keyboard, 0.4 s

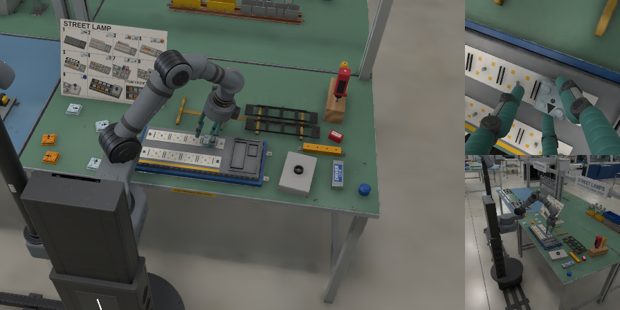R -46 1383 1270, -27 96 4, 59 13 80, 50. Base. Camera 1453, 3 76 65, 100 -3 0

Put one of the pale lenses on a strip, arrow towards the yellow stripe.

> z13
